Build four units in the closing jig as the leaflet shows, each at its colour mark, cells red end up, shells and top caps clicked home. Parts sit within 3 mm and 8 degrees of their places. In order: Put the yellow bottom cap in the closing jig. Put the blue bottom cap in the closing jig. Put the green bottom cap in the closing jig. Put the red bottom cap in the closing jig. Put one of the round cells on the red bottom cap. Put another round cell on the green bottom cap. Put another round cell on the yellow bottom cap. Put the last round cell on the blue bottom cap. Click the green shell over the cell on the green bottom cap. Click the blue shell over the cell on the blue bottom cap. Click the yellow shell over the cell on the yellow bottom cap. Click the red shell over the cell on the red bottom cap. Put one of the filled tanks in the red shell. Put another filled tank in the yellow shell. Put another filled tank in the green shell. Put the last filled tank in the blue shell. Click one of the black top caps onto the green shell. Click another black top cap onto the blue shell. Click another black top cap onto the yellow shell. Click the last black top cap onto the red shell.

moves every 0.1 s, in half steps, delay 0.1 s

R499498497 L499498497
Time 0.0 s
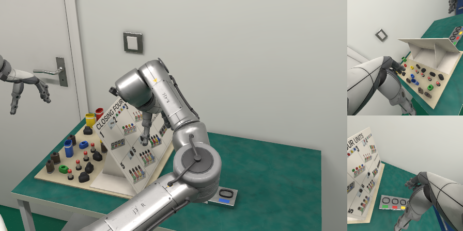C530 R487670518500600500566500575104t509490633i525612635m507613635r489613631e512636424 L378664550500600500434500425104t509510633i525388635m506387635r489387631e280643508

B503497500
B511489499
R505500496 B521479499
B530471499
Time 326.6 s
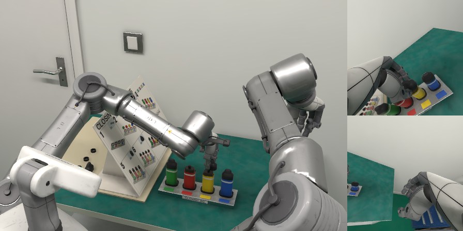C530 R576637464500600500567500574039t514523634i525578635m506578635r489543572e544603358 L529705526500600500469500405020t515470634i526435636m507434635r489453560e435640526

Lt501479494
Lt501479494
Lt501479494m500506498
Lt501479494
L496500499502492501500t501479494
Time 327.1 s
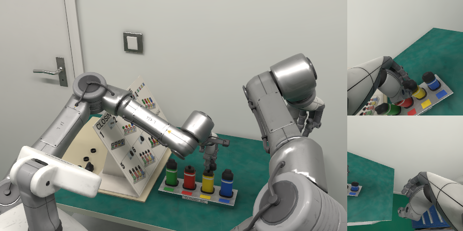C530 R576637464500600500567500574039t514523634i525578635m506578635r489543572e544603358 L529705526500600500469500405020t515470634i526435636m507434635r489453560e435640526

L494500501507480504500t501479494
L493502503510474507500t501479494
L493502500512472508500t501478493i497515494m500507497
L493502500508478505500t502475492i497517493m499508496
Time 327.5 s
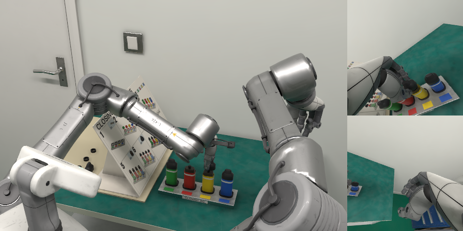C530 R577637464500600500567500574039t514523634i525578635m506578635r489543572e544603358 L528705527496600505484504401020t515470634i526435636m507434636r489453560e439639524

L496504499505488503500t502472491i497518493m499510496
L497508501t502474492i497517494m500508497
L497514501t501479494i497514495m500505498
L496518499t501479494e504508501
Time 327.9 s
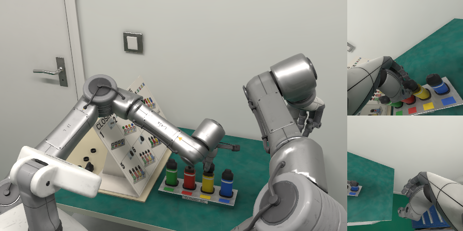C530 R577637464500600500567500574039t514523634i525578635m506578635r489543572e544603358 L528707527494599508492507401019t515470634i526435636m507434635r489453560e443640522

L497520498t501479494e504508501
L498516499t501479494i497515494m500506498
L497514501t501479494
L497512501t501479494
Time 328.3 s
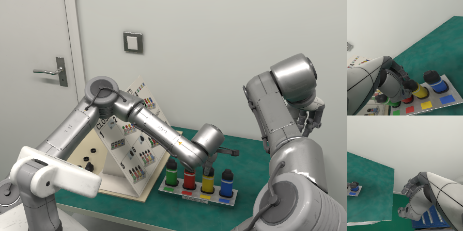C530 R577637464500600500567500574039t514523634i525578635m506578635r489543572e544603358 L528711527494599508492507401020t515470634i526435636m507434635r489453560e444641522

L498512499t501479494
L497514498t501478493i497515494
L496516499t502475492i497517494m500508497
L497518501t502472491i496518493m500509496
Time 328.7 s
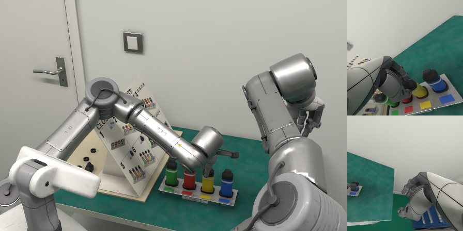C530 R576637464500600500567500574039t514523634i525578635m506578635r489543572e544603358 L527713527494599508492508401019t515470634i526434636m507434635r489453560e444642522

L497518501t502472490i496519492m500510496
Lt503471490i497516494m499512494
Lt503471490
L497514501t503472490
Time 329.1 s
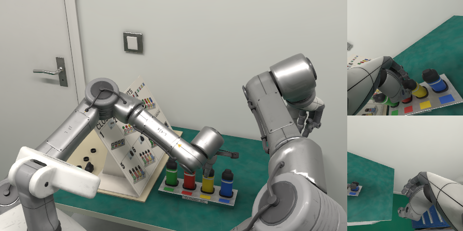C530 R576637464500600500567500574039t514523634i525578635m506578635r489543572e544603358 L528713527494599508492508401019t515470634i527435636m507435635r489453560e445643522

L497506501t503472490
L497500501t503472490
L497494501t503472490
L496492499t503472490
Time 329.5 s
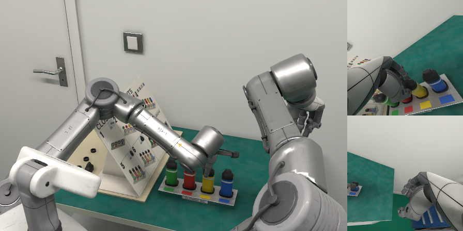C530 R577637464500600500567500574039t514523634i525578635m506578635r489543572e544603358 L528713527494600508492507401019t515470634i527434636m506435634r489453560e444643522

Lt502475492i496515495m500510496
Lt502480494i497512496m500508497
L498496499t502480494
Lt502480494
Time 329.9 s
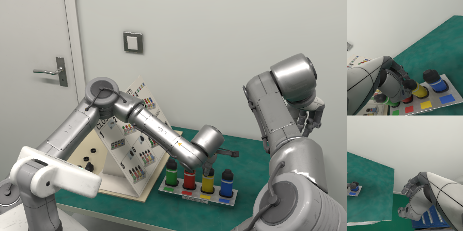C530 R576637464500600500567500574039t514523634i525578635m506578635r489543572e544603358 L527712527494599508492507401019t515470634i527434636m507434635r489453560e444642522

Lt502480494
Lt502480494
Lt502480494
Lt502480494
L496496499t502480494
Lt502480494
Lt502480494
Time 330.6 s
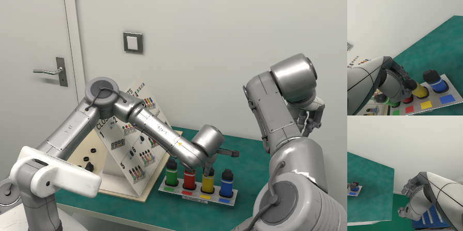C530 R577637464500600500567500574039t514523634i525578635m506578635r489543572e544603358 L527712527494599508492507401019t515470634i527434636m507434635r489453560e444642522

Lt502480494
Lt502480494
Lt501485496i498510497m500507497
L497502501t500495499i499503499m500502499
L497506501t500501500i500499500m500499500
hold
Li500499500m500499500
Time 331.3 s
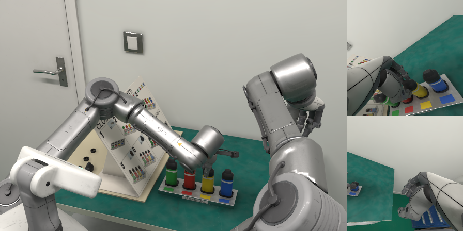C530 R577637464500600500567500574039t514523634i525578635m506578635r489543572e544603358 L527713527494599508492507401022t515472634i527433636m507433635r489453560e444642522

Lt500501500i500499500m500499500
L494496501500502500500t500502500i500497500m500497500
L481482504500506500500t499506500i499492500m500491500r500501503
L464464508498510499500t499507500i499490500m500490500r500501505
L445446515498514499500t499504500i499493499m500493500r500501506e431464517
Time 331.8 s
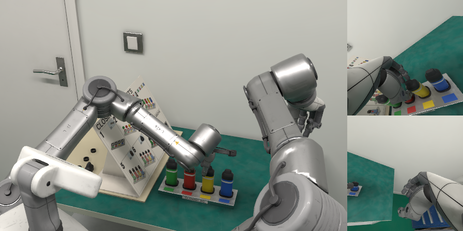C530 R577637464500600500567500574039t514523634i525578635m506578635r489543572e544603358 L525710528494599508489507401033t514476634i526427636m507427635r489454562e442642523

L432434520498518499500t500501500r500501506
L425430523498522499500t500498500r500501505
L425428523498526499500r500502504
L424430525497528501500
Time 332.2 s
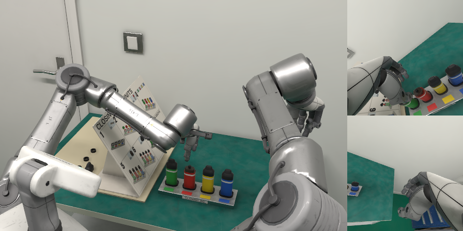C530 R576637464500600500567500574039t514523634i525578635m506578635r489543572e544603358 L511696532496600508474507404039t514477634i526422635m507422635r489455569e423634528

L423430526497528501500
L423432526498528499500e388488499
L420434527499530502500
L420436527497532501500
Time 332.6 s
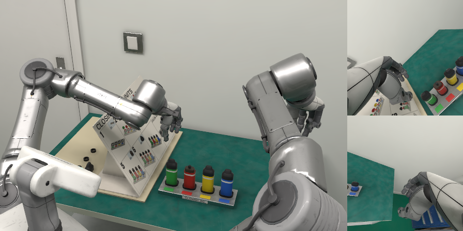C530 R576637464500600500567500574039t514523634i525578635m506578635r489543572e544603358 L494681538498600508453506412038t514476634i526422635m507422635r489457571e397630529

L418440530497532501500
L417444532497532501500
L418446535497534501500
L416450538497536501500
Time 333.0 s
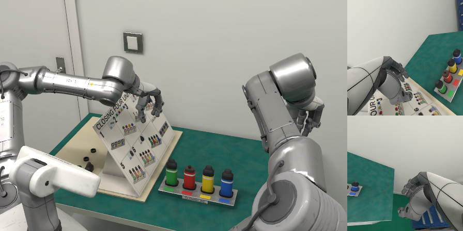C530 R576637464500600500567500574039t514523634i525578635m506578635r489543572e544603358 L476669545500600506433505426038t514476634i526422635m507422635r489457571e373632527

L414456540497536501500
L414464540497534501500e432514473
L416470541500534500500
L415476543500536500500
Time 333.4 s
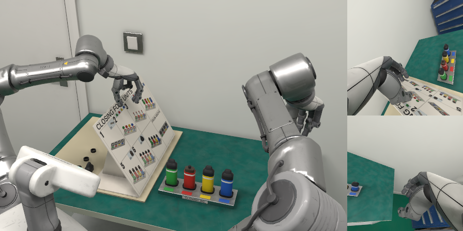C530 R576637464500600500567500574039t514523634i525578635m506578635r489543572e544603358 L458660555501600504415504447038t514476634i526422635m507422635r489457571e354637521

L414486544499536502500
L414496544498536503500
L414506544498536503500
L414520540499534502500
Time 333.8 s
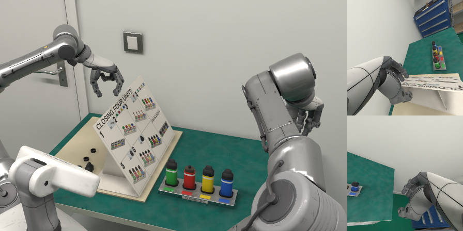C530 R576637464500600500567500574039t514523634i525578635m506578635r489543572e544603358 L439658565502600503404503472038t514476634i526422635m507422635r489457571e345641517

L419536533499534502500
L429558521499536502500
L443576506501536503500
L461588491499534504500
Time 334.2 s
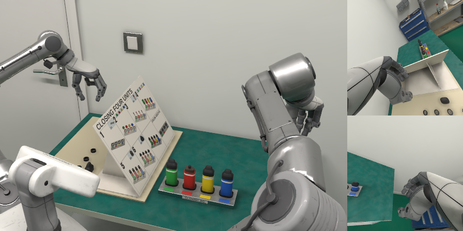C530 R576637464500600500567500574039t514523634i525578635m506578635r489543572e544603358 L422669571503600502400503499038t514476634i526422635m507422635r489457571e339645514

L475592479498532503500
L486594470499532502500
L494596465499530502500
L501594462499528502500
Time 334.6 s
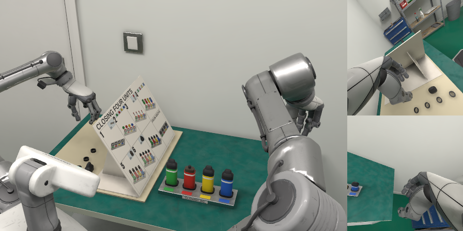C530 R576637464500600500567500574039t514523634i525578635m506578635r489543572e544603358 L417690567501600501403501524038t514476634i526422635m507422635r489457571e335648512

L503594462499526502500
L505588463499524502500
L506582466500520500500
L504562476500514500500
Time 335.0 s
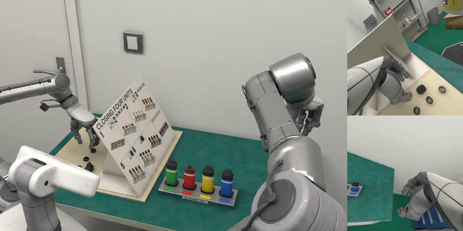C530 R576637464500600500567500574039t514523634i525578635m506578635r489543572e544603358 L418711559500600500409500542038t514476634i526422635m507422635r489457571e335650513

L500544486500510500500
L500524493500506500500
L501508496
hold
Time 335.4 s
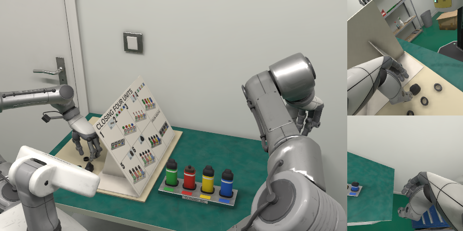C530 R576637465500600500567500574039t514523634i525578635m506578635r489543572e544603358 L418720557500600500412500548038t514476634i526422635m507422635r489457571e336651514

hold
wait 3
L502496497
hold
L502498497
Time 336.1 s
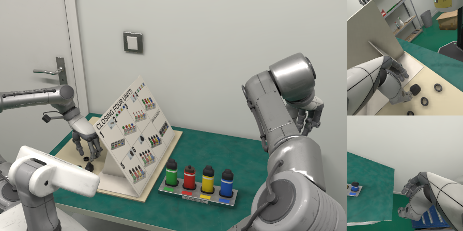C530 R576637464500600500567500574039t514523634i525578635m506578635r489543572e544603358 L419719557500600500412500548038t514476634i526422635m507422635r489457571e336651514

hold
hold
L501520498
L501542498500498500500
L502548501
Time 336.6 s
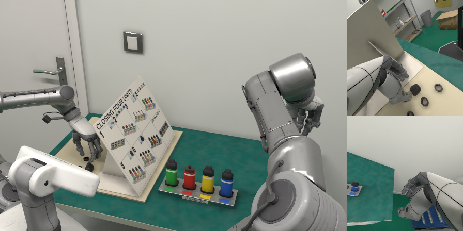C530 R576637464500600500567500574039t514523634i525578635m506578635r489543572e544603358 L419721557500600500412500548038t514476634i526422635m507422635r489457571e336652515

L500542500503498499500
L498532499
L499522497
L501512498500498500500
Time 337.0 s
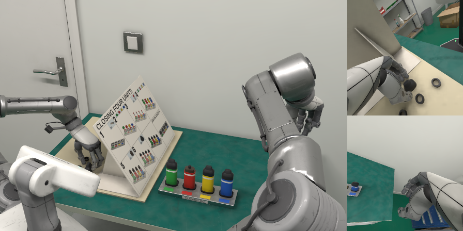C530 R576637465500600500567500574039t514523634i525578635m506578635r489543572e544603358 L419731557500600500411500547038t514476634i526422635m507422635r489457571e337653517

hold
hold
hold
L501498496t500498500i500501500m500502500
L501500496501502498500t501495500i500504500m500505500
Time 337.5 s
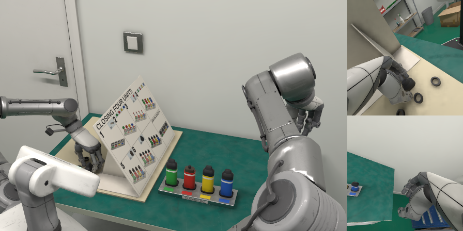C530 R576637464500600500567500574039t514523634i525578635m506578635r489543572e544603358 L419733557500600500411500546038t514476634i526422635m507422635r489457571e338654517

Lm500505500
L501498498500500500500t501496500i500504500m500505500
Lt501496500i500504500m500505500
Lt501496500i500504500m500505500
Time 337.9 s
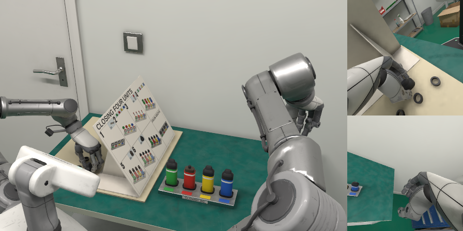C530 R576637464500600500567500574039t514523634i525578635m506578635r489543572e544603358 L419733557500600500411500546029t515472634i526426635m507427635r489457571e338654517

Lt500501500i500499500m500505500
Lm500502500
L499494497t501489497i499505499m500504498r500500499
L499474497t502479494i499510498m500507496r500500497
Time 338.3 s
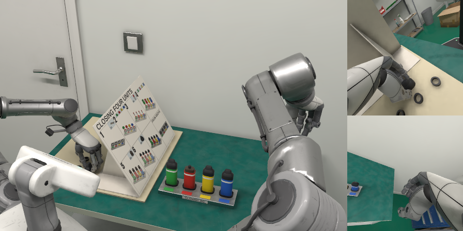C530 R576637464500600500567500574039t514523634i525578635m506578635r489543572e544603358 L419733557500600500411500546027t515472634i526426635m507432636r489457571e338654517

L500448500t501486497i499507499m500505498
L499426504t501485496i499508498m500507497r500500497
L500410512t501483495i498509498m499508497r500500497
L500402519t502480494i498511497m499510496r500500497
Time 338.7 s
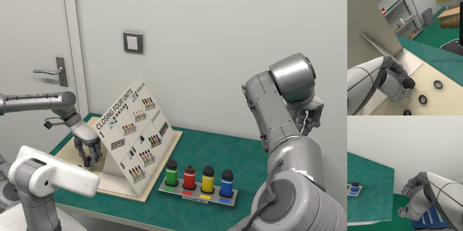C530 R576637464500600500567500574039t514523634i525578635m506578635r489543572e544603358 L419724558500600500411500546023t515469634i526428635m507432635r489457568e337652515

L501400524500498500500t502477493i498512497m499511496r500500497
L501400527500490500500t502475491i499513496m500512495r500499497
L503396528499482502500t502473491i499514496r500499497
L506396528499476502500t502474491
